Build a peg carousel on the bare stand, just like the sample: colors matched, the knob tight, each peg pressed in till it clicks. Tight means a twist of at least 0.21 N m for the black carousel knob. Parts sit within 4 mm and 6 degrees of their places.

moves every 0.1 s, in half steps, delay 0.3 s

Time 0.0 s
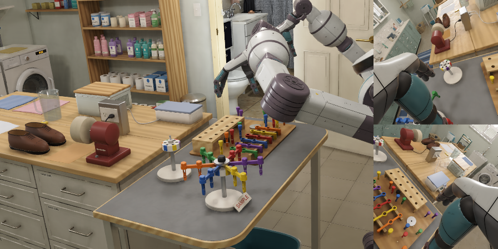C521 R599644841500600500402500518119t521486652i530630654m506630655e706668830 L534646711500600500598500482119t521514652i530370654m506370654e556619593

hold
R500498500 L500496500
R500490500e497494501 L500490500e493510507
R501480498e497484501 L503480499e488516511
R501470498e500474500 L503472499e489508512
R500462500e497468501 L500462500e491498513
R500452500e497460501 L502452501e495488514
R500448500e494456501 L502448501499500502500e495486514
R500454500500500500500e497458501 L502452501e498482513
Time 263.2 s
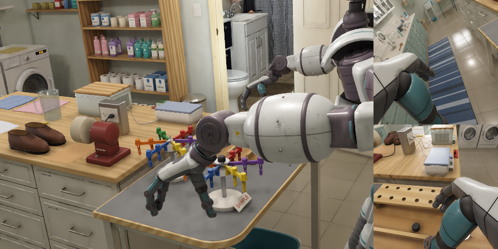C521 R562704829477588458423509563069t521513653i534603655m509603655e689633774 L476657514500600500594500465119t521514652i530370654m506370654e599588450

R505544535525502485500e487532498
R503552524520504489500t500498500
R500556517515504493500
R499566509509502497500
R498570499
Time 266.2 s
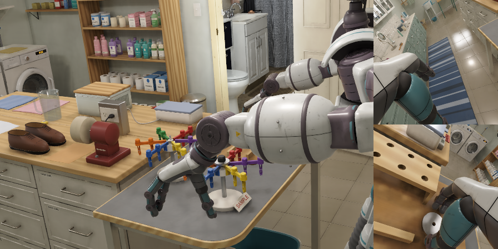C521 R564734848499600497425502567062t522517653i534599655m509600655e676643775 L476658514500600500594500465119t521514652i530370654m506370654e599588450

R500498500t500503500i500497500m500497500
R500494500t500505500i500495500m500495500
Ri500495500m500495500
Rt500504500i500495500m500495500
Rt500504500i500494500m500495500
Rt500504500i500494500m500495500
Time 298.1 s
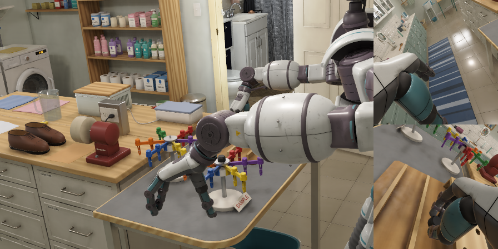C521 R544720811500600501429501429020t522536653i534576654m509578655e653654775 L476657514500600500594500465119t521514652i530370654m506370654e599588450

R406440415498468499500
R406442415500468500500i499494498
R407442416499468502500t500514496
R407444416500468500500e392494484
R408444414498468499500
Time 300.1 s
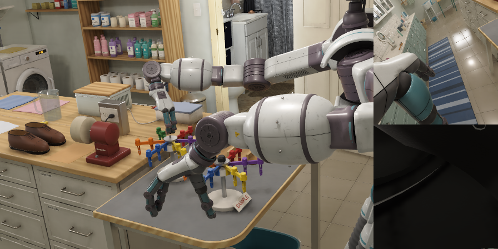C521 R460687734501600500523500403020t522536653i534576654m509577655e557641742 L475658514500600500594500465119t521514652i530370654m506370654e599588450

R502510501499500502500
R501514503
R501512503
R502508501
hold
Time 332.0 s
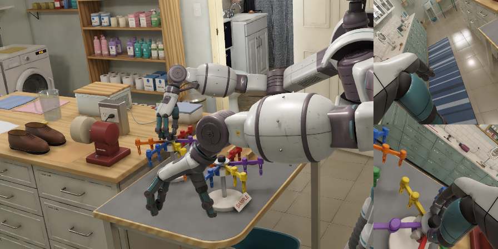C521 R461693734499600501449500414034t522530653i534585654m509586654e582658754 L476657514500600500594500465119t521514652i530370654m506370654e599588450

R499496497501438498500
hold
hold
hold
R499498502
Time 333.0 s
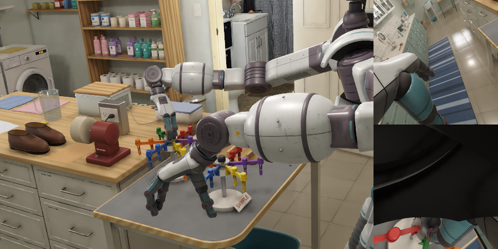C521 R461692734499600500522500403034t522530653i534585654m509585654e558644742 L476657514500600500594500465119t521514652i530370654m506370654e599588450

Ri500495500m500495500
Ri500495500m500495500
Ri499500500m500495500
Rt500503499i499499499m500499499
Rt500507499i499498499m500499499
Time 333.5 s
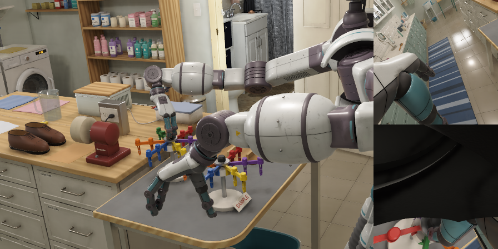C521 R461692734499600500522500403025t522532653i534577655m509578655e558644742 L476657514500600500594500465119t521514652i530370654m506370654e599588450

Rt500508498i500496499m500498498
Rt500506499i500497499
R500500500i500496499
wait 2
R500500500500532500500e530516521
R500502500498576499500
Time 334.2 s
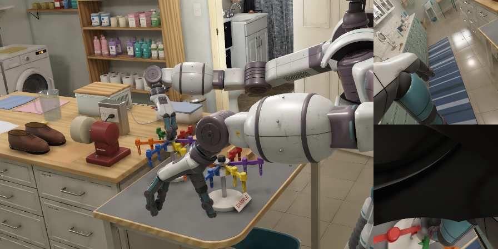C521 R461692734499600500522500403022t522534653i534577654m509577654e558644742 L476657514500600500594500465119t521514652i530370654m506370654e599588450

R503500502498604499500
R503500502497612501500t501507499i499496499m499497499
R502500501499610502500t502508499m499496499
R501500498498606503500i499495499e591588505
R501500498498604503500m500495499e568610465
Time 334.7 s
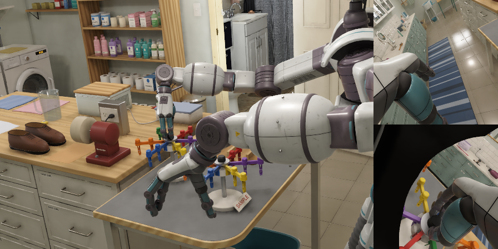C521 R460693734501600501471501404022t520534653i534576654m509577654e570651749 L476657514500600500594500465119t521514652i530370654m506370654e599588450

R502502501499604502500e554600454
R502502501500604500500
R502502501502604501500
R503502499502604501500
R503502499502608501500
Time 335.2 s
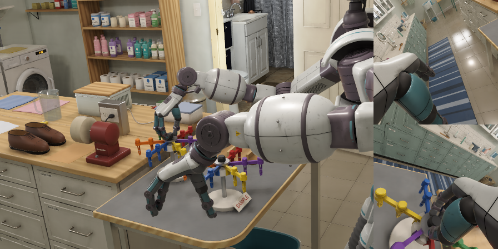C521 R460692734501600500406500466021t521535653i534576655m509577654e589672748 L476657514500600500594500465119t521514652i530370654m506370654e599588450

R501502498501612498500
R501502498501616498500
R498502499502616497500
R498502499504616498500
R499502497503612495500e412486420
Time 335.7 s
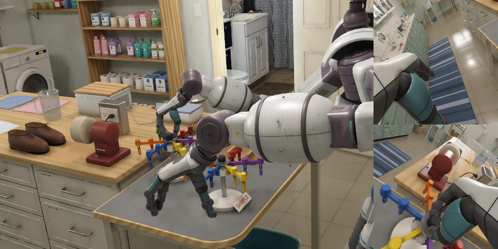C521 R461692734499600498417500556021t522535653i534577655m509576654e589683737 L476657514500600500594500465119t521514652i530370654m506370654e599588450

R499502497505576496500t502509498m500498499
R499502497
R501502498504506498500e493494500
hold
hold
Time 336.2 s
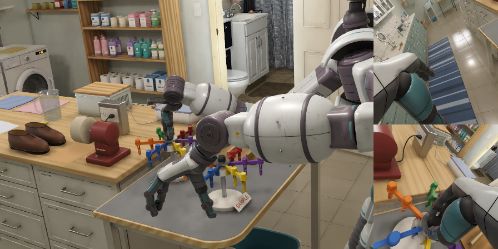C521 R461692734499600500486500599021t521534653i534575654m509576654e571683718 L475658514500600500594500465119t521514652i530370654m506370654e599588450

Rt502507498
Rt501503500i500499500m500499500
R500502500t500499500i500501500m500501500
hold
Rt500499500i500501500m500501500
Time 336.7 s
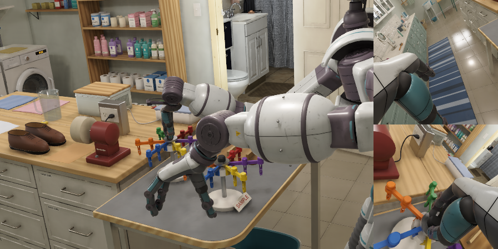C521 R461692734499600501487499599021t522535653i534576655m509576654e571682718 L476657514500600500594500465119t521514652i530370654m506370654e599588450

Rt500499500i500501500m500501500
Rt500497500i500503500m500503500
Rt500494500i500508500m500508500
Rt500496500i499510500m500507500
Rt500499500i499509500
Rt500502500
Ri500499500
R500500500498496499500t500502500i500497500
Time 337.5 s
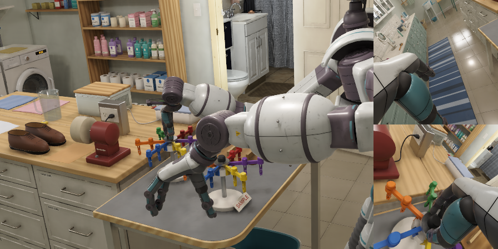C521 R461693734499600501487499599037t521528653i534586655m509585654e571682718 L476657514500600500594500465119t521514652i530370654m506370654e599588450

R500500500500460500500
R499500502499418502500
R502500504499392502500e587506589
R502498504499384502500
R503498502498384503500
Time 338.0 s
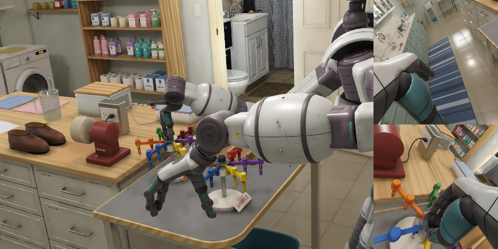C521 R460693734500600501470499595034t521531653i533586655m509585654e572683720 L475658514500600500594500465119t521514652i530370654m506370654e599588450

R500498500497384505500
R500498500497388505500
R499498502496392502500
R499498502496396502500
R499498502496398502500
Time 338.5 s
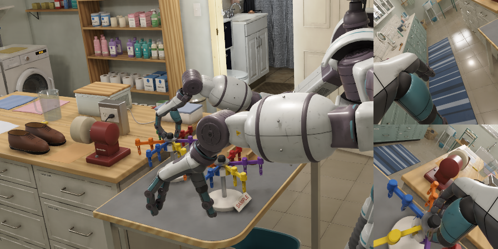C521 R461693734500600502403500526034t521531653i533585655m509585654e590680741 L476657514499600500594500465119t521514652i530370654m506370654e599588450

R498500499496398502500e463440525
R497496501497396501500e447412534
R498496503497396501500e430412517
R499498504497394501500
R498500499497390498500
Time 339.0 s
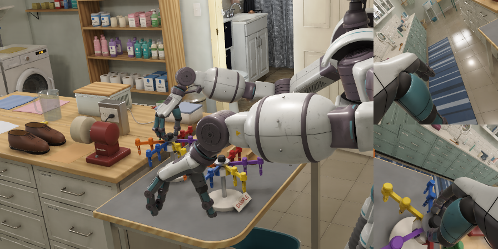C521 R461693734499600502420500439034t521531653i533586655m509585654e589669751 L476657514499600500594500465119t521514652i530370654m506370654e599588450

R497498498499388497500
R498498496501396498500
R499496497501434498500
hold
hold
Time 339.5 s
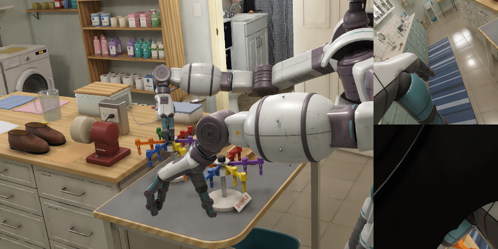C521 R461693734498600500503500400034t521531653i533586655m509585654e567650747 L476657514500600500594500465119t521514652i530370654m506370654e599588450

R502500504501500498500
R499500502
hold
hold
hold
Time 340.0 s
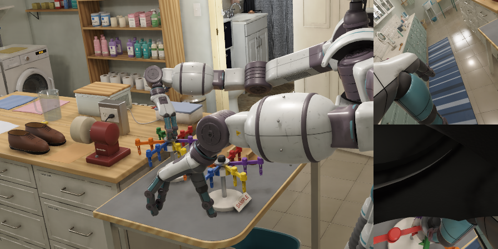C521 R461693735499600500522500403034t521531653i533586655m509585654e558644742 L476657515500600500594500465119t521514652i530370654m506370654e599588450

Rt500504500i500496500m500497500
Rt500505500i500495500m500496500
Rt500505500i500495500m500496500
Rt500499500i500495500m500496500
Rt500499500i500495500m500496500
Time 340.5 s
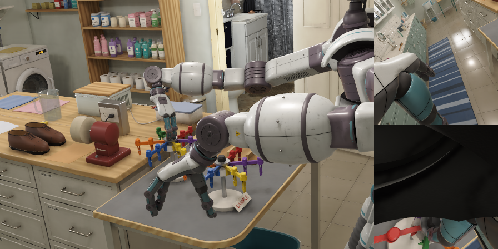C521 R461693734499600500522500403031t521532653i533584655m509584654e558644741 L476657514500600500594500465119t521514652i530370654m506370654e599588450

Ri500495500m500496500
Ri500499500m500495500
Rm500495500
Rm500499500
Rt500506499i500496499
Rt501509498i500494498m500498498
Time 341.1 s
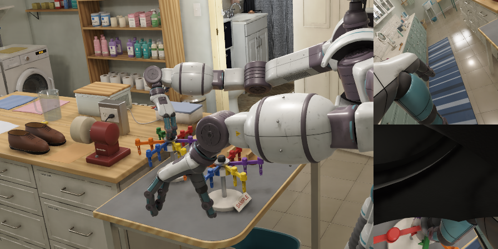C521 R461693734499600500522500403024t521532654i534577655m509576655e558644741 L476657514500600500594500465119t521514652i530370654m506370654e599588450

Rt501508499i500495499m500498499
Rm500497499
Rt501507498
Ri499495499
hold
R500500500500528500500
R502500501500572500500t501508499e572546547
R503500502500602500500
R503500502497610501500t501510498i499495498
R502500501497610501500m500496498
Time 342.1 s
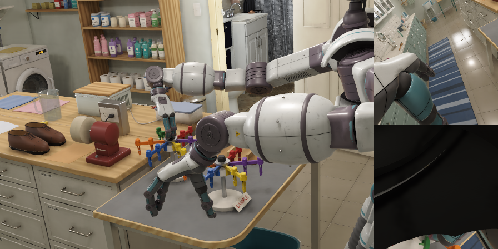C521 R460693734500600501509501400021t521534653i534576655m509576654e559645742 L475658514500600500594500465119t521514652i530370654m506370654e599588450

R501500498499606502500e590590507
R501500498498604503500i498494498m500495498e570614463
R503500499498604503500e556604454
R502498501502602501500
R502500501502602501500
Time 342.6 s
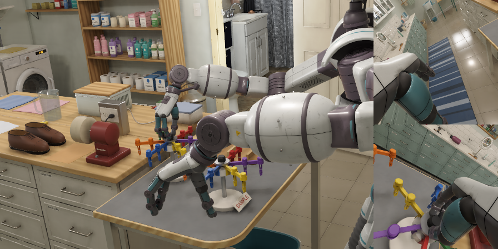C521 R460693734501600501425501434021t520535653i534576655m509577654e583661753 L476657514500600500594500465119t521514652i530370654m506370654e599588450

R502500501502604501500e510546458
R503500499500608500500
R501500498501614498500
R501500498504616498500
R501500498504616498500
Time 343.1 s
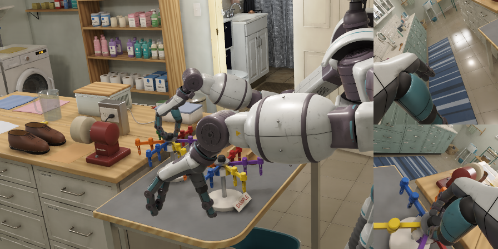C521 R461693734500600499402500518021t521535653i534577655m509577654e592679743 L476657514500600500594500465119t521514652i530370654m506370654e599588450

R498500499502616497500
R499500497502614497500e410480426
R499500497503580495500
R499500497505536496500
Rt503510498
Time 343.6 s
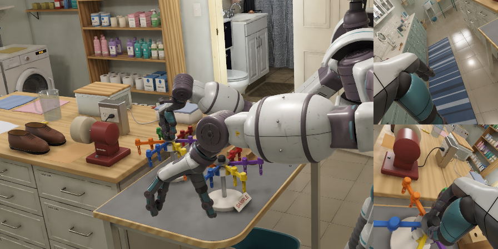C521 R461693734498600498463501593021t521534653i533576655m509576654e579686723 L476657514500600500594500465119t521514652i530370654m506370654e599588450

hold
Rt503508499i500496499m500497499
Rt501503499i500498499m500499499
Rt499500500i499500500m500501500
R500502500t499499500i499500500
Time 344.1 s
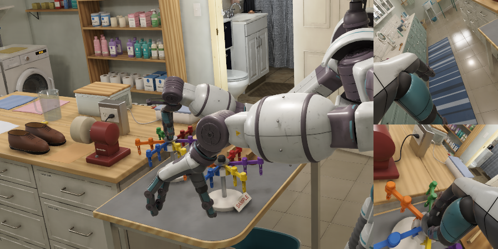C521 R461693734499600500487500599021t521535653i533576655m509576654e571683717 L476657514500600500594500465119t521514652i530370654m506370654e599588450

Ri500501500
Rt500499500m500501500
Rt500497500i500502500m500502500
Rt500494500i500507500m500508500
Rt501496500i500510500
Rt501499500i500510500m500505500
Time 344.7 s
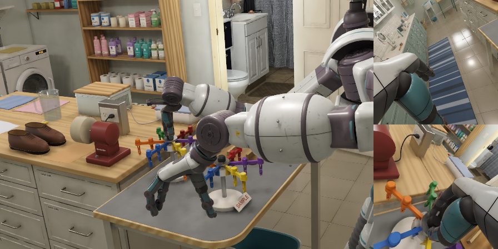C521 R461693734499600500487500599025t520533653i534577655m509578654e570683717 L476657514500600500594500465119t521514652i530370654m506370654e599588450

Rt501502500i500507500
Ri500504500
R500500500500498500500i500499500
R499500502500464500500i500497500m500500501
R499500502500420500500i500496500e564510566
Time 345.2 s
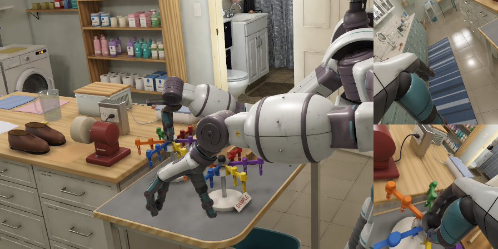C521 R461693734499600500487500599037t521530653i534589654m509585654e571683717 L476657514500600500594500465119t521514652i530370654m506370654e599588450

R502500504499392502500
R503498502498386503500
R502498501498384503500m500502500e577486585
R500498500498384503500
R500498500496388502500m500501500
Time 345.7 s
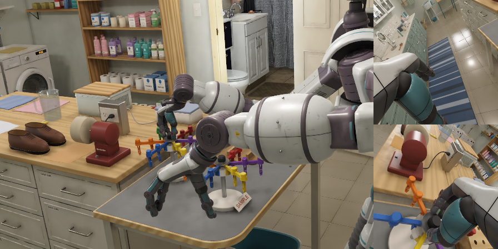C521 R461693734501600501437500578034t521530653i534585654m509584654e580684727 L476657514500600500594500465119t521514652i530370654m506370654e599588450

R500498500495392504500
R499498502495394504500
R499498502496398502500
R497498501494398501500e461442524
R497498498496396499500e448416532
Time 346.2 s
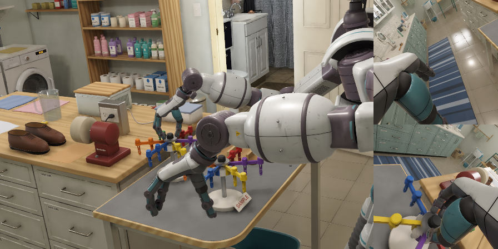C521 R461693734500600502400500491035t521530653i534585654m509586654e593677746 L476657514500600500594500465119t521514652i530370654m506370654e599588450

R497498501497396501500e432412521
R498498503497394501500
R498500499497390501500
R497496498498388499500
R498498496501394498500
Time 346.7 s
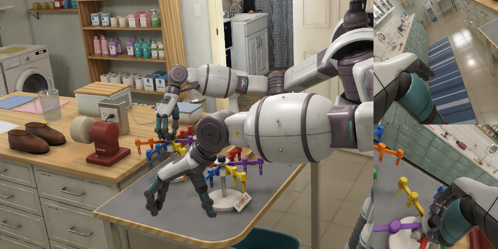C521 R461693734499600501446501416035t521530653i534585654m509586655e583660753 L476657514500600500594500465119t521514652i530370654m506370654e599588450

R498496496501430498500
R499496497502470497500
hold
hold
hold
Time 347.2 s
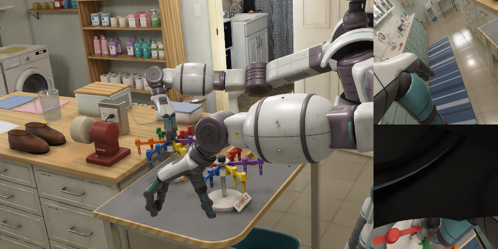C521 R460693734498600499521500402035t521530653i534585654m509586655e559645742 L475658514500600500594500465119t521514652i530370654m506370654e599588450

hold
R498502499t500504500i500497500m500496500
Rt500506500i500496500m500495500
Ri500496500m500495500
Rt500500499i500496500m500495500
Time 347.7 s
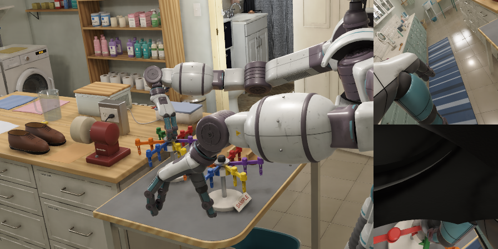C521 R461693734499600500522500403034t521530653i534585654m509585655e558644741 L476657514500600500594500465119t521514652i530370654m506370654e599588450

Rt500499500i500496500m500495500
Ri500496500m500495500
Ri500496500m500499500
Ri500495500
Ri500498500
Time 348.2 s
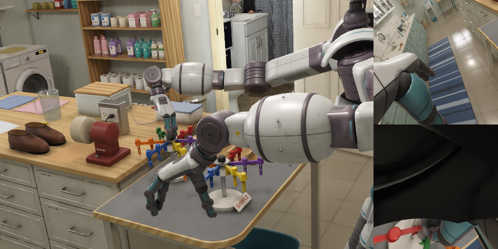C521 R461693734500600500522500403025t521533653i534579654m509578655e558644741 L476657514500600500594500465119t521514652i530370654m506370654e599588450

Rt501506499m500497499
Rt501509498i499498499m500495498
hold
Rt501508499i499496499m500495499
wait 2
R500502500
R500502500500524500500
R499502502500566500500
R501502503498600499500e603566559
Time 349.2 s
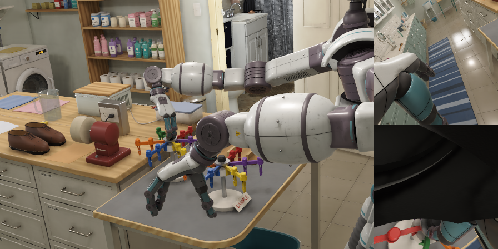C521 R461693734499600500522500403022t521534654i533576655m509576655e558644741 L476657514500600500594500465119t521514652i530370654m506370654e599588450

R502502504497612501500t500509498m499496498
R503502502499612502500t500510497i500496498m499495497
R502502501498610503500t500510497i500495498e594592505
R500502500498608503500m500493498e572616460
R502502501498606503500i499495499e554606450
